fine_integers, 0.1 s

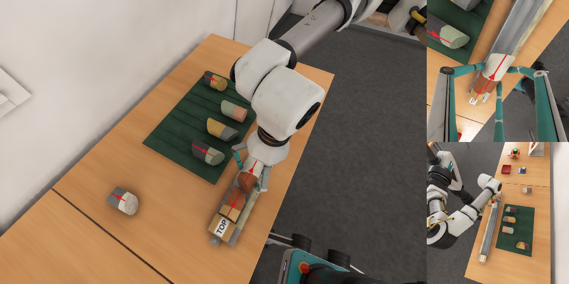R 421 -173 74, 0 1 -100, -99 14 1, 50, tips 0 -40 200, 19 18 199, -23 18 200. Base. Camera 445 49 584, 21 -46 -86, -92 -39 -1
42107,-17314,7439,-20623,23698,106,5038,0,-3974,19993,1893,1777,19935,-2304,1773,20002,0,0,0

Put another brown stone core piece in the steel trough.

42271,-16817,4201,-20700,23575,243,3520,0,-1382,19540,1569,-44,19614,-2422,494,19869,-7,16,-1
